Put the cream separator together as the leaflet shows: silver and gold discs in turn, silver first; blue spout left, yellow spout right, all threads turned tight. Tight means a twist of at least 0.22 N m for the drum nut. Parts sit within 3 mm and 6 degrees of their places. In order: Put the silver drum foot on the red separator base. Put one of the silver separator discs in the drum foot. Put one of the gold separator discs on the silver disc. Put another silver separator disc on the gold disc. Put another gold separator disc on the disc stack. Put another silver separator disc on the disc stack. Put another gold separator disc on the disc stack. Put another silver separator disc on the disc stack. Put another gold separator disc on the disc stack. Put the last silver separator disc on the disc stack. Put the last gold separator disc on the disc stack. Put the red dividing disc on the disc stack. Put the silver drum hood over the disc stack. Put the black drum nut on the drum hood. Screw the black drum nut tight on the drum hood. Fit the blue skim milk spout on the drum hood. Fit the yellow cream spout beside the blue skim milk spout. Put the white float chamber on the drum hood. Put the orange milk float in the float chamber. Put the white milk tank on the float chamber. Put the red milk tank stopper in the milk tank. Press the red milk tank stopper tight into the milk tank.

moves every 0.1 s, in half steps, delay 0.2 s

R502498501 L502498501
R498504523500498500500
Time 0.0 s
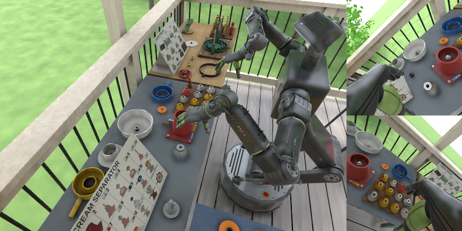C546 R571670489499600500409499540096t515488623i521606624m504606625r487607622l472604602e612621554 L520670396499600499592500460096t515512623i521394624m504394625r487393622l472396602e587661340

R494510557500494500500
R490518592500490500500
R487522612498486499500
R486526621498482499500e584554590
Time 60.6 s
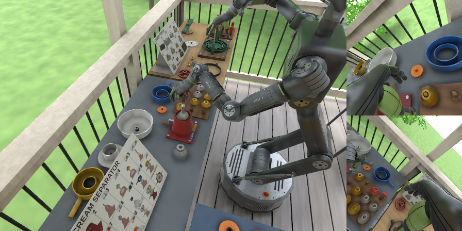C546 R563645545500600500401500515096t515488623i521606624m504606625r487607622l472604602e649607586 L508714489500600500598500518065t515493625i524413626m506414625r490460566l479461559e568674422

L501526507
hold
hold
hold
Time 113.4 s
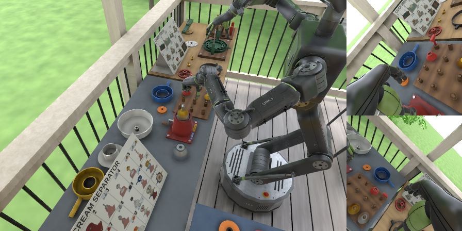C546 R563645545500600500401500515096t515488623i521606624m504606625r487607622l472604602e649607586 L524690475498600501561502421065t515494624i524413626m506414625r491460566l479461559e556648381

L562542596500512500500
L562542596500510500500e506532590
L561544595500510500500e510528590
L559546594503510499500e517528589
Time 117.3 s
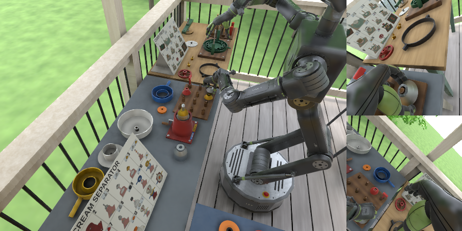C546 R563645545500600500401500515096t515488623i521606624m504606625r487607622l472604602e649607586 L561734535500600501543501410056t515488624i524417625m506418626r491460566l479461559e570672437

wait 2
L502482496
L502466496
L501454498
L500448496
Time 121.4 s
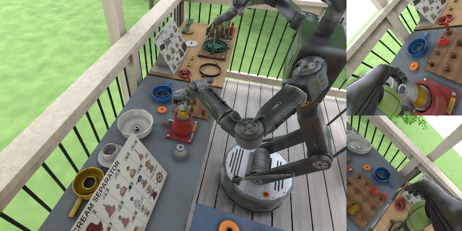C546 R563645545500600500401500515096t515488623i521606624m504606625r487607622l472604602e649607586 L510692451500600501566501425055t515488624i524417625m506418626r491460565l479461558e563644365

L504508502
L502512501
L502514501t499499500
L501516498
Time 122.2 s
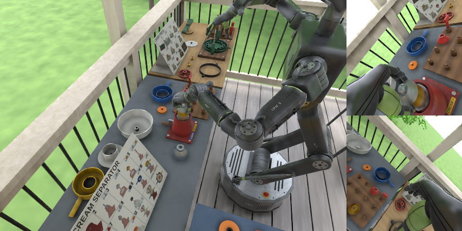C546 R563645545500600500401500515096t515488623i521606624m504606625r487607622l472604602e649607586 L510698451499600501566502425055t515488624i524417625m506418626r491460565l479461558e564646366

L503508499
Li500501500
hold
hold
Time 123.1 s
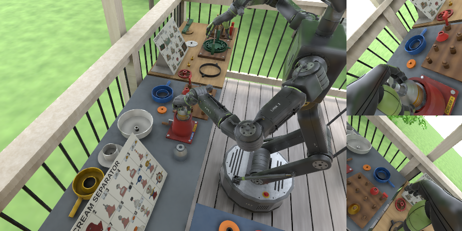C546 R563645545500600500401500515096t515488623i521606624m504606625r487607622l472604602e649607586 L510702451499600501566502425055t515488624i524417625m506418626r491460565l479461558e564648366

Lt500504500i500498500m500496500
Lr500500501l500500501
hold
L502482501
L502452501
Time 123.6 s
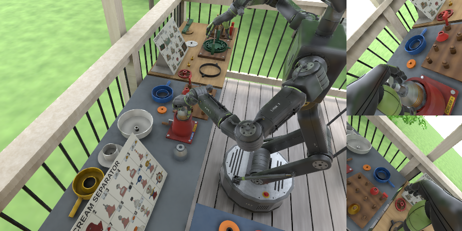C546 R563645545500600500401500515096t515488623i521606624m504606625r487607622l472604602e649607586 L510702451499600501566502425065t514493624i524413625m506413626r491460565l479461559e564648366

L500422500
L502404501
L513426515500502500500
L530470540498504499500
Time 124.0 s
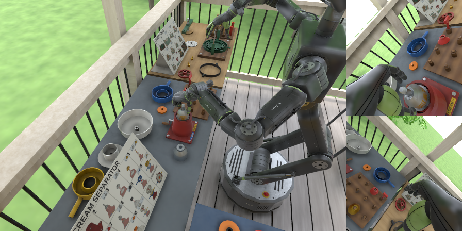C546 R563645545500600500401500515096t515488623i521606624m504606625r487607622l472604602e649607586 L510693451498600501566502425065t514493624i524413625m506413626r491460566l478461559e563645365

L549516568498506499500e480518539
L561544589500508500500e478530554
L570556599500512500500e482544564
L572562598500514500500
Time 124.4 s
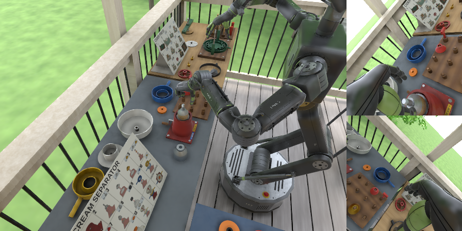C546 R563645545500600500401500515096t515488623i521606624m504606625r487607622l472604602e649607586 L515685459499600501564501423065t514493624i524413625m506413626r491460566l478461559e560644370

L570562597500514500500
L570564597500514500500
L569562595500514500500
L569564595500514500500
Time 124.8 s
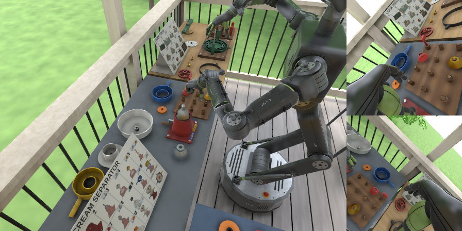C546 R563645545500600500401500515096t515488623i521606624m504606625r487607622l472604602e649607586 L530699480499600501557501418065t514493624i524413625m506413626r491460566l478461559e557654385

L568564594500512500500e512542586
L567564596502512501500
L559558583502510501500
L549546566502506501500
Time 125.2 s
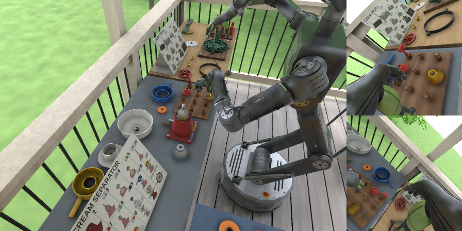C546 R563645545500600500401500515096t515488623i521606624m504606625r487607622l472604602e649607586 L545713501500600500548500412065t514493624i524413625m506413626r491460566l478461559e559665403

L532528541500504500500
L515510515
L502500501502500501500
hold
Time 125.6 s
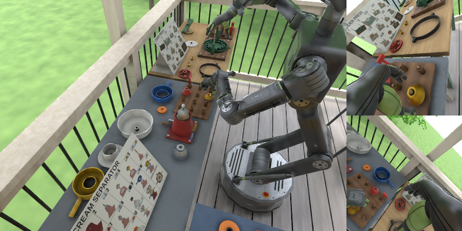C546 R563645546500600500401500515096t515488623i521606624m504606625r487607622l472604602e649607586 L555724516500600500543500410065t514493624i524413625m506413626r491460566l478461559e564671418

hold
L497514497
L495532496
L497538497
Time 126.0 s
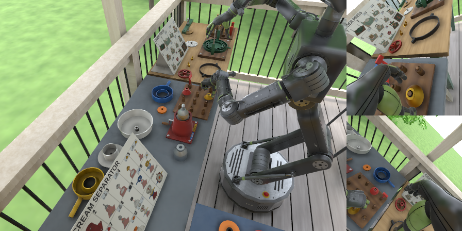C546 R563645545500600500401500515096t515488623i521606624m504606625r487607622l472604602e649607586 L555724517500600501543501410065t514493624i524413625m506413626r491460566l478461559e564671418

L499536497
L501524498502500501500
L503512499
L501504498
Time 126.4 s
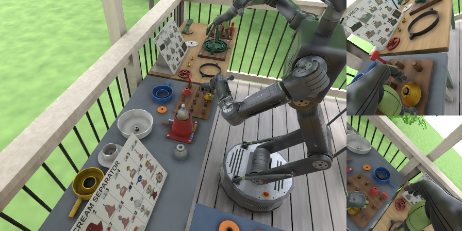C546 R563645546500600500401500515096t515488623i521606624m504606625r487607622l472604602e649607586 L554732517500600500543500410065t514493624i524413625m506413626r491460566l478461559e566674418

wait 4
L502498496
hold
hold
hold
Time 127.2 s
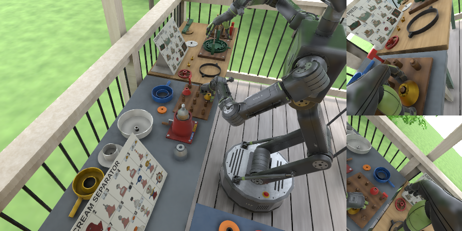C546 R563645545500600500401500515096t515488623i521606624m504606625r487607622l472604602e649607586 L554734516499600501543501410065t514493624i524413625m506413626r491460566l478461559e567675418

L503498499
Lt501495500i500505500m500505500
L503498499
L503498499t500495500i500505500m500505500
Lt500496500i500505500m500505500
Lt500499500i500501500m500501500
Lr499500499l500500499
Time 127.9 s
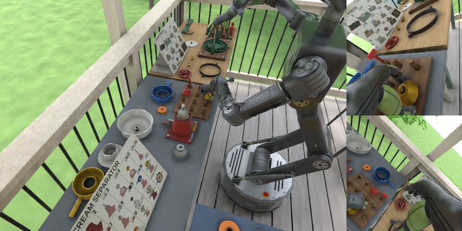C546 R563645545500600500401500515096t515488623i521606624m504606625r487607622l472604602e649607586 L555734517499600501543501410057t515489624i524417625m506417626r491460566l478461559e567675418

hold
Lt500498500m500501500
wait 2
L501482498i500501500
L501466498e485484500
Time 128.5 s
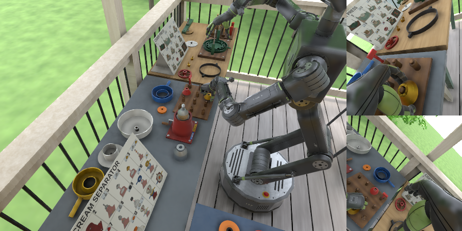C546 R563645545500600500401500515096t515488623i521606624m504606625r487607622l472604602e649607586 L555734517499600501543501410055t515488624i524418625m506419626r490460565l478461559e567675419

L501454498
L500446496
L489430484500496500500
L481414469500494500500
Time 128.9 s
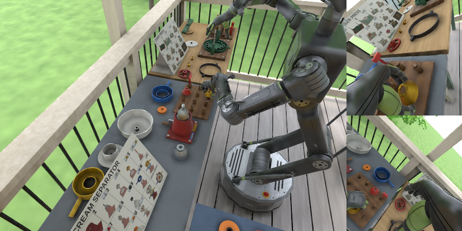C546 R563645545500600500401500515096t515488623i521606624m504606625r487607622l472604602e649607586 L555727517499600501543501410055t515488624i524418625m506419626r490460565l478461559e565672418

L469406451500494500500
L461408436498492499500
L454414427498490499500e470452439
L447420422501490498500e476450432
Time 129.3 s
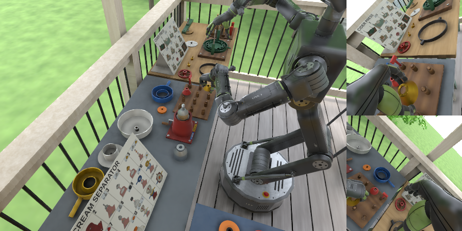C546 R563645546500600500401500515096t515488623i521606624m504606625r487607622l472604602e649607586 L550709509499600501547501412055t515488624i524418625m506419626r490460565l478461559e560667412

L444428416501488498500
L442436410500488500500
L441448408498488499500i499501500
L437456406498488499500
